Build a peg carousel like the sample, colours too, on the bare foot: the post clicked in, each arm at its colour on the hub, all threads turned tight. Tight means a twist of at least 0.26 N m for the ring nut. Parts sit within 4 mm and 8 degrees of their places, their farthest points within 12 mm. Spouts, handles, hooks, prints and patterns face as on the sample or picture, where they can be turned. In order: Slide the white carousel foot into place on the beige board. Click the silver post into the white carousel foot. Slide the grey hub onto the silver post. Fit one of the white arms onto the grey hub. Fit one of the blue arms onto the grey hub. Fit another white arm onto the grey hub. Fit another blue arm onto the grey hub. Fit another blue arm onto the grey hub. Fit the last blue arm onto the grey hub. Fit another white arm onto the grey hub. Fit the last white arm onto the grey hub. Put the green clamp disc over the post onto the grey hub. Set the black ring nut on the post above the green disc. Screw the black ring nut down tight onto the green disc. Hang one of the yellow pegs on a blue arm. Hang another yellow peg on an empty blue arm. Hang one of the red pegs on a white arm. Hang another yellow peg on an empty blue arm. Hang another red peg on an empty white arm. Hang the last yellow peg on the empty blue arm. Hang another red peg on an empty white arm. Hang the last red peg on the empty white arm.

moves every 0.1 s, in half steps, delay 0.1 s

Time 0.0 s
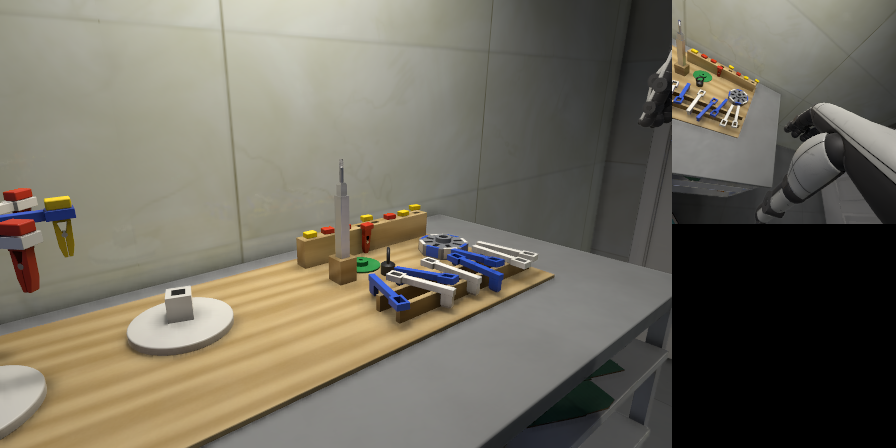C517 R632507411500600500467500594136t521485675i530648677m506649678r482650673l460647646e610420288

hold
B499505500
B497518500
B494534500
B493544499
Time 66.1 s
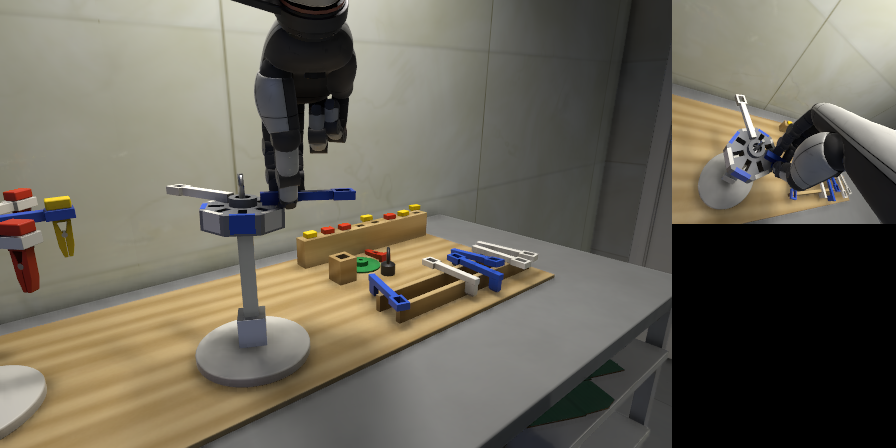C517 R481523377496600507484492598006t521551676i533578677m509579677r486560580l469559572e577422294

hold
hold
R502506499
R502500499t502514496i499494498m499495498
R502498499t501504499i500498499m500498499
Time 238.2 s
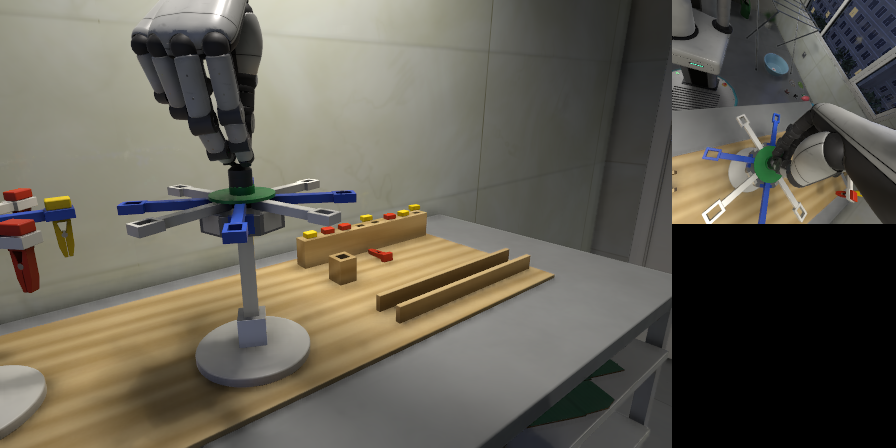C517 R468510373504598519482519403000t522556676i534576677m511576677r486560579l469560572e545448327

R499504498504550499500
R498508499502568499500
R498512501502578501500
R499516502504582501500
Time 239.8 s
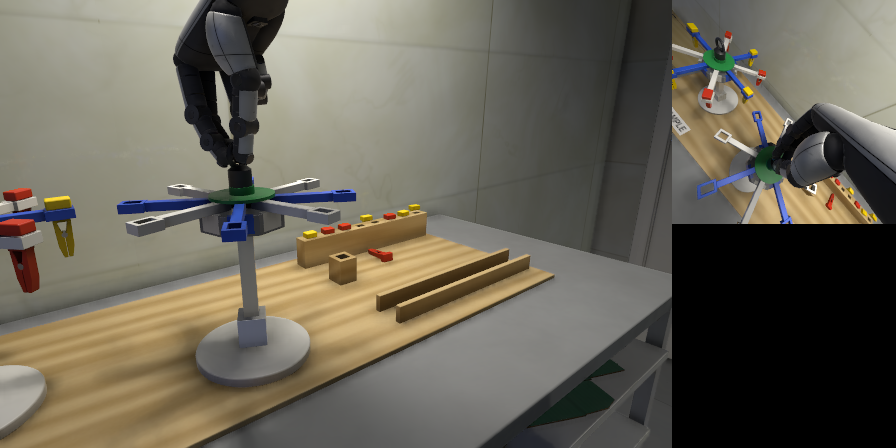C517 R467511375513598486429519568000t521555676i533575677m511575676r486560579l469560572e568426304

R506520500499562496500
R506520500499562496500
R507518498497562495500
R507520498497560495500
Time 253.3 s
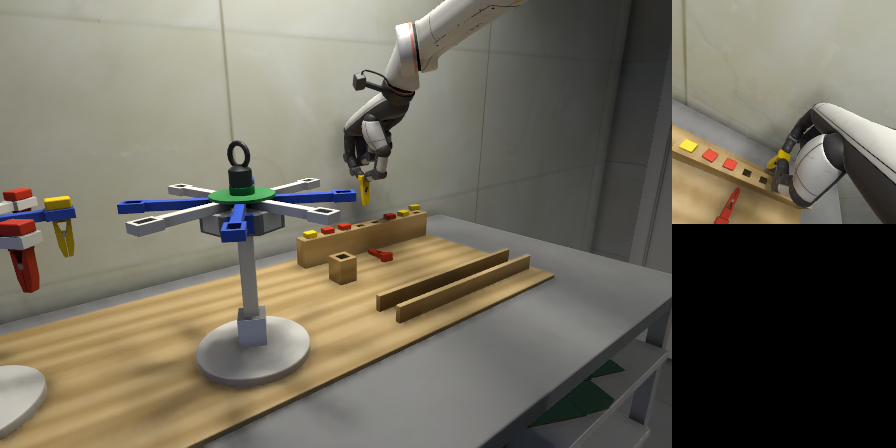C517 R511537477501600501447500585003t525549654i526583656m509564589r486561579l469559572e568460354

R456452430499468502500
R444456414499460502500
R438456406498456501500
R436454401498452501500
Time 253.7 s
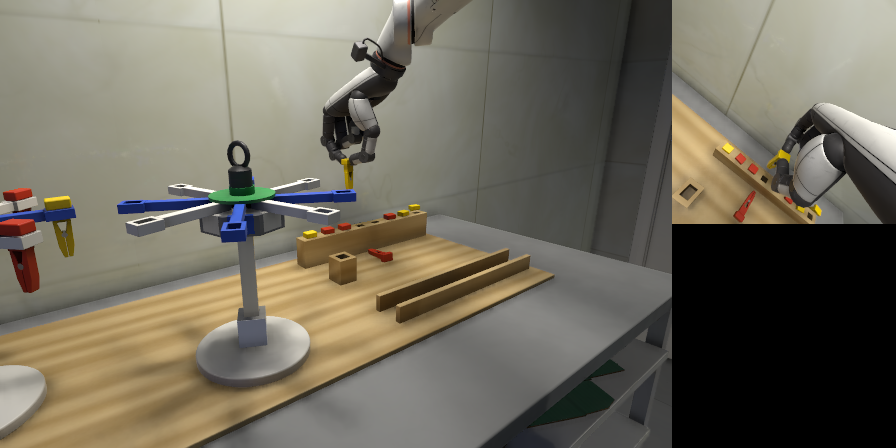C517 R499528460501600502426499567003t524549654i526583656m509564589r486561579l469559572e567450346

R434454399497452503500
R434454399497452503500
R434454399497452503500
R436454401497454503500
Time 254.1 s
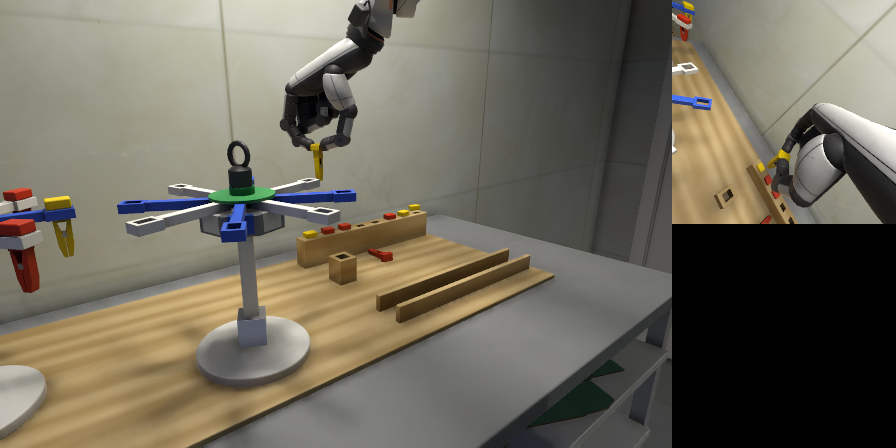C517 R485518438499600503407498537003t524549654i526583656m509564589r486561579l469559572e566444338

R436456401495454503500
R434454401495452503500
R440458409495454503500
R444460414495460503500
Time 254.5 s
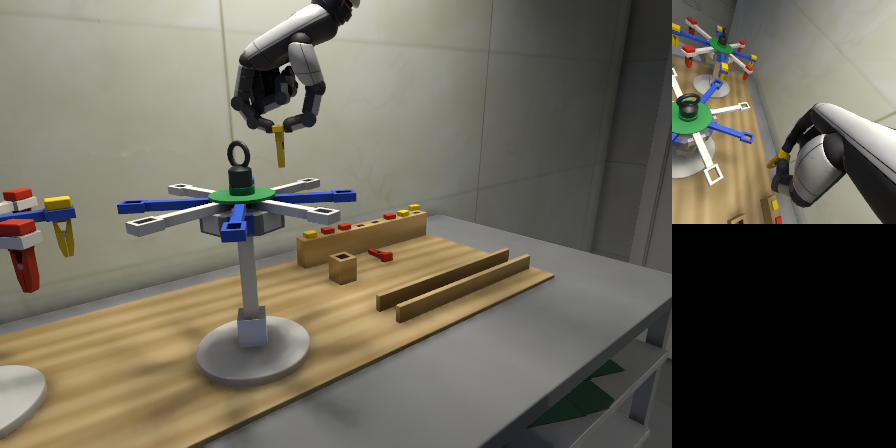C517 R469507415497600501400497499003t524549654i526583656m509564589r486561579l469559572e561442334

R456468430496468501500
R468478448498474501500
R482498470498484501500
R493512483
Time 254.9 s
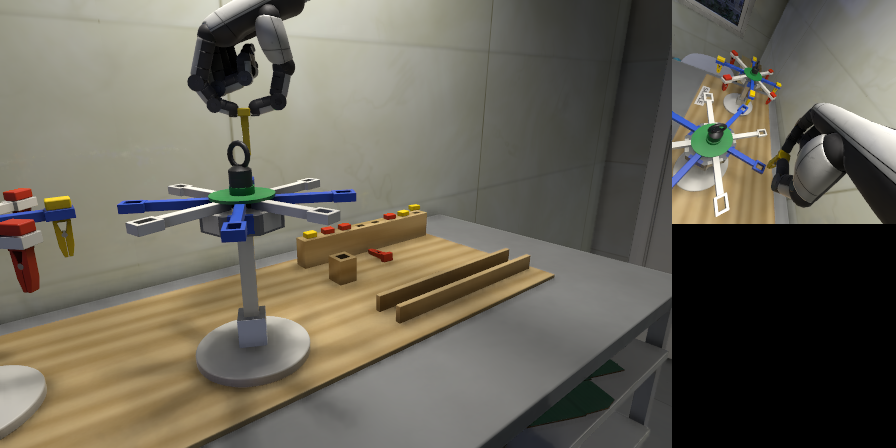C517 R463504406497600501401497483003t524549654i526583656m509564589r486561579l469559572e558444333

R500522494498498501500
R501522496
R502514499498500501500
hold
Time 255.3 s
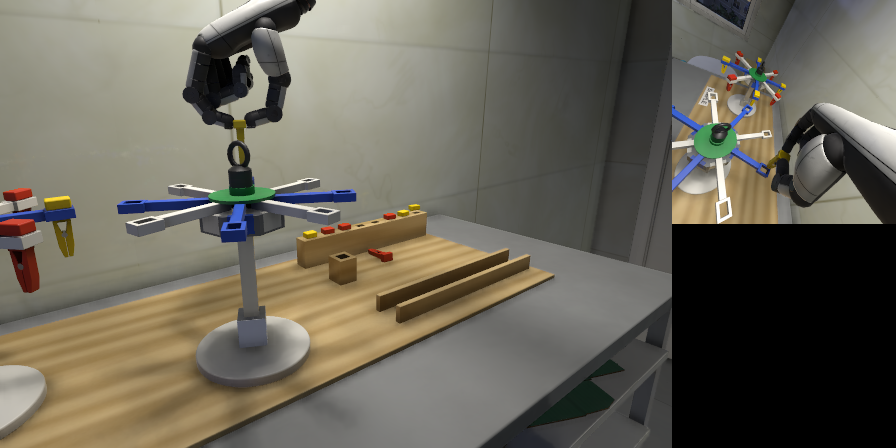C517 R462508405496600499402496482003t524549654i526583656m509564589r486561579l469559572e557444334

hold
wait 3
R504498501
hold
R504498499
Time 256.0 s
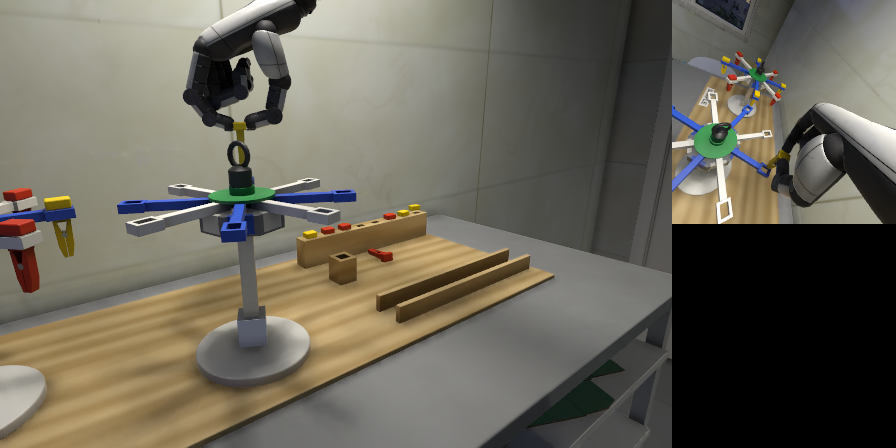C517 R462508405496600499402496482003t524549654i526583656m509564589r486561579l469559572e557444334

hold
hold
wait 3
R505506497502504501500
R507518498502508501500
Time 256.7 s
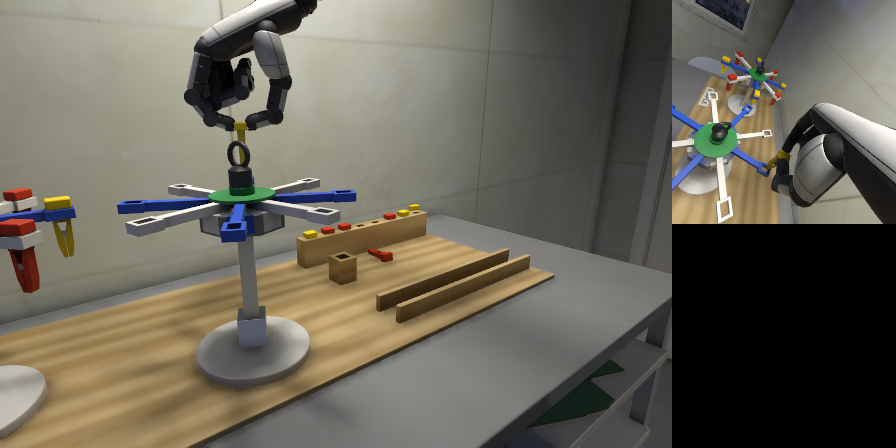C517 R462509405496600499402496483003t524549654i526583656m509564589r486561579l469559572e558444333

R507524498502506501500
R505528497502504501500
R503534497
R502540499
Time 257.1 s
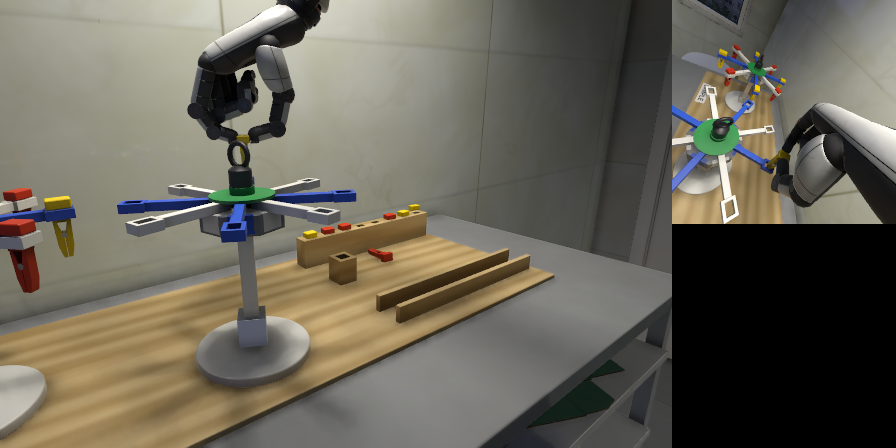C517 R463515405496600500401496487003t524549654i526583656m509564589r486561579l469559572e559442332

R502540499
R504538499
R502530499
R501520498
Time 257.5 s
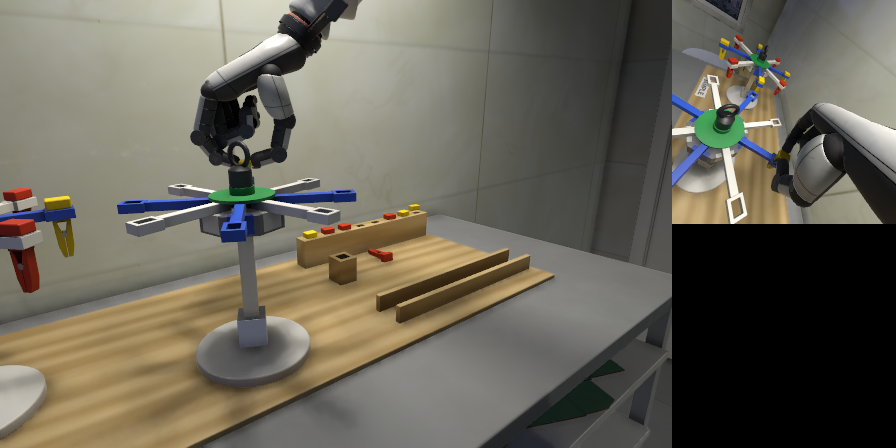C517 R463524405496600500401496487003t524549654i526583656m509564589r486561579l469559572e558443333

R499508498
R501500498
hold
hold
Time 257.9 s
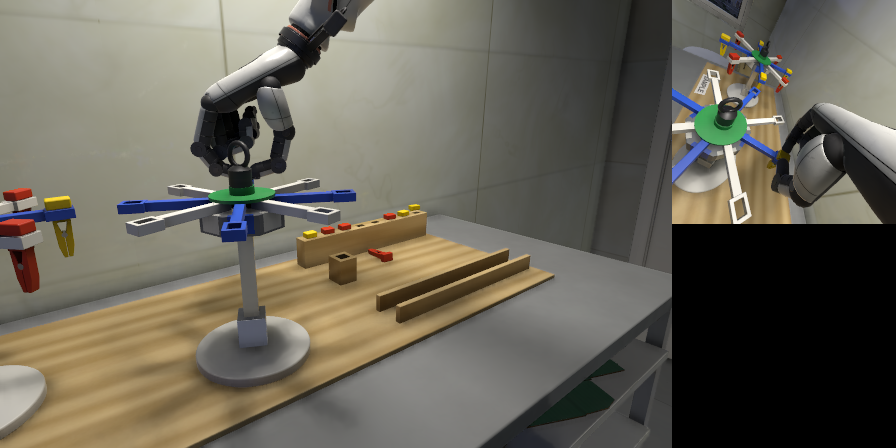C517 R463526405496600500401496487003t524549654i526583656m509564589r486561579l469559572e558444333

Rt501504498i501496498
Rt500499500i500499500
Ri500501500
Rt500499500i500502500
Rt500498500i500503500
Rt500497500
Rt500493501i499506500m500498506r500500504l501498505
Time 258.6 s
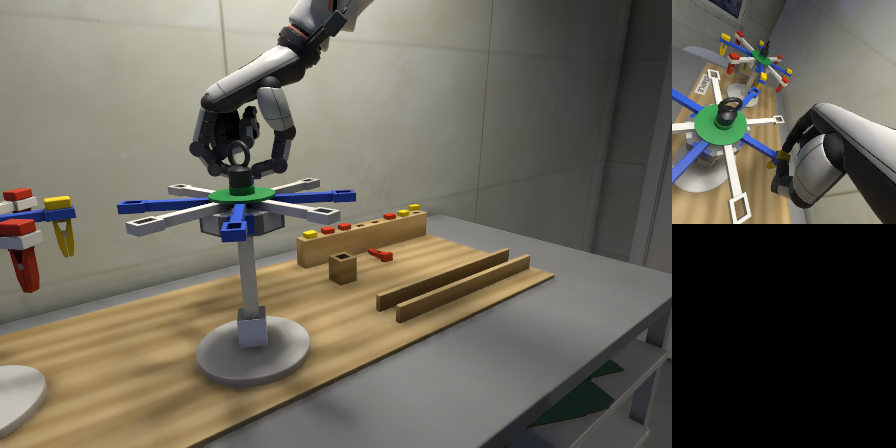C517 R463526405496600500401496487007t524547653i525586656m509564589r486561579l469559572e558444333

Rt500492501m500499508r500498505l500498504
Rm500500508r500497510l501497508
Rt500500501m500500508l500499504
R502484499t500502500m500499507r500500505
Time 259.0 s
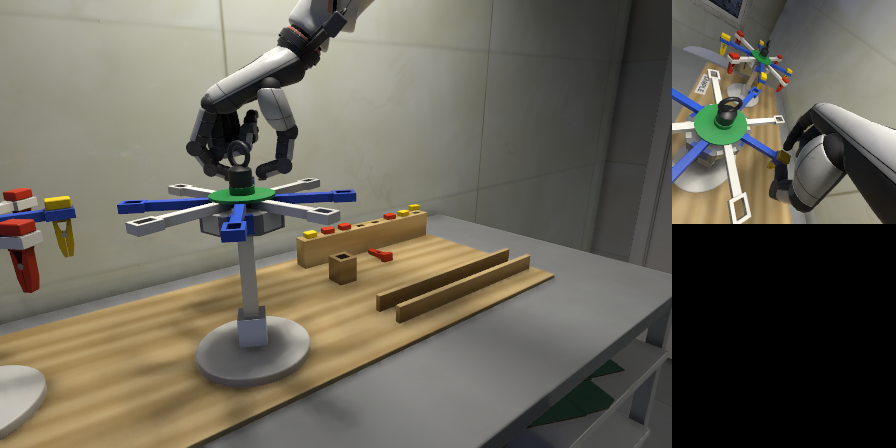C517 R463526405496600500401496487017t524539654i525591656m509563598r486558588l469556579e558444333

R504464499m500499505r500500503l501500502
R509456505500502500500m500500503r500500503l501500502
R516466515500506500500l500500502
R528486531500512500500r500499502l500500503
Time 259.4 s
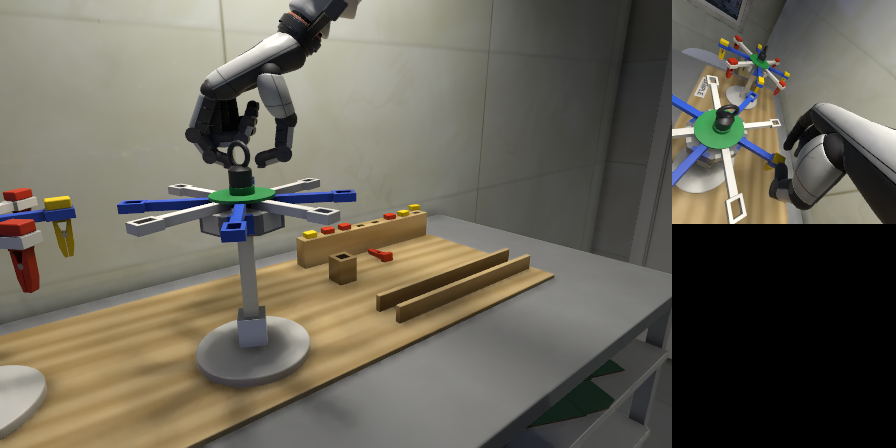C517 R463520406496600500401496488014t524541654i525591656m509562604r486558592l470556581e559442333

R544504549500518500500m500500501
R559518566500526500500
R572524580500532500500l501499501
R578526588500534500500
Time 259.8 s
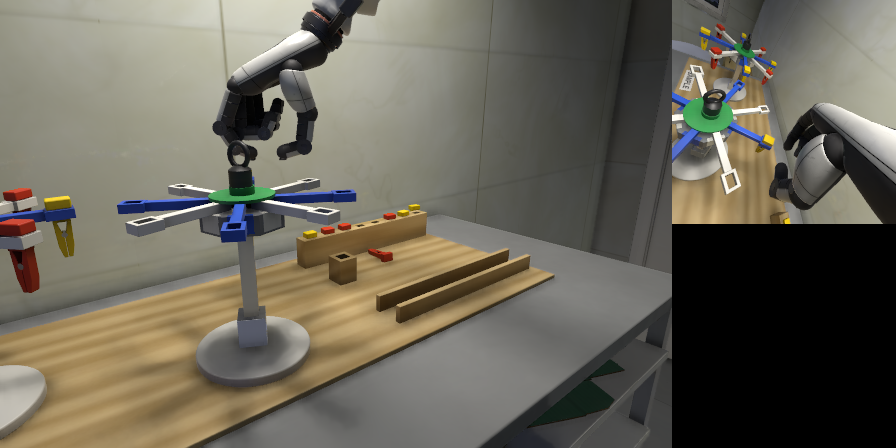C517 R474522418496600500400496504014t524541654i525591656m509562605r486557594l469556584e563443336

R581528591500536500500
R579528591502534501500
R581526591502534499500
R581526591502536499500
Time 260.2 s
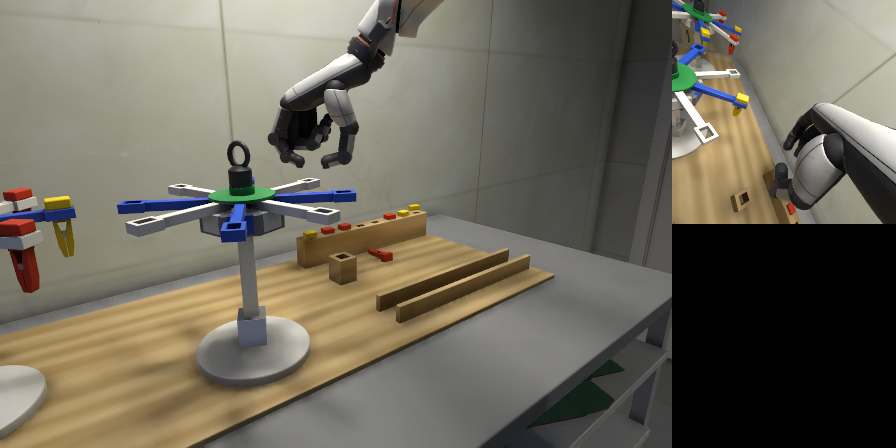C517 R491528438496600500405496530014t524541654i525591656m509562605r486557594l470555585e569446342

R579526591502536499500
R579528591502536499500
R579526593504536499500
R577526590504536499500
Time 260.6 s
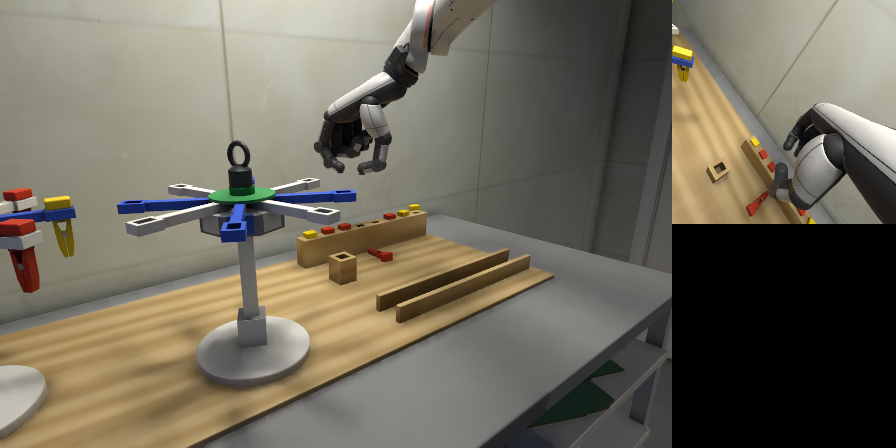C517 R508534459497600501416497555014t524541654i525591656m509562605r486557594l470555585e573452349

R577526590502534499500
R577526590502534499500
R579528593502536499500
R577526592504536499500
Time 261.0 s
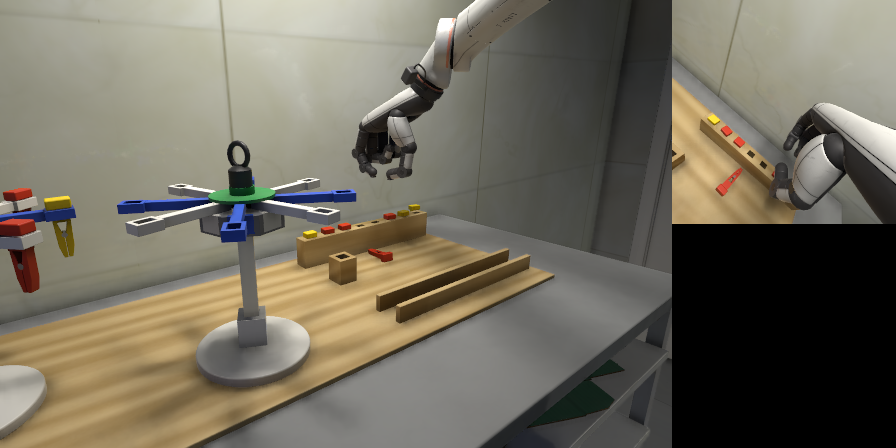C517 R525540479497600501433497575014t524541654i525591656m509562605r486557594l470555585e577463359

R573526589504534499500
R567522581504530499500
R554520564502524499500
R539518545502518499500
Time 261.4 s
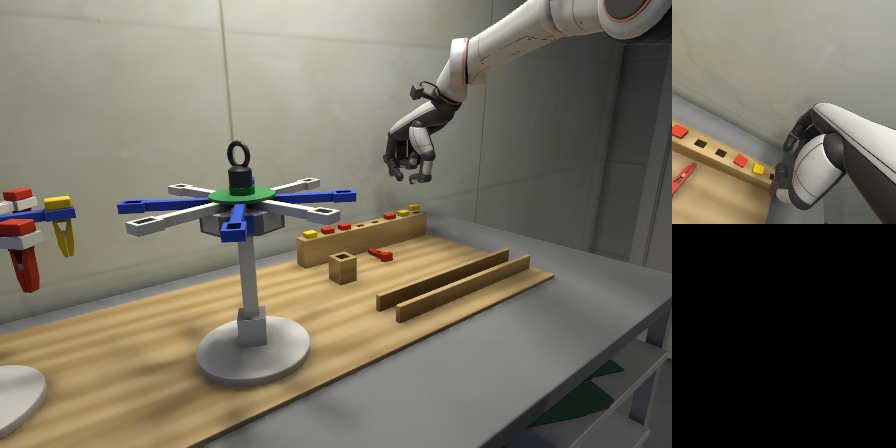C517 R540546497497600502453497588014t524541654i525591656m509562605r486557594l470555585e580482368

R520522525504510499500
R509522511504504499500
R501522502502502499500
R500518500
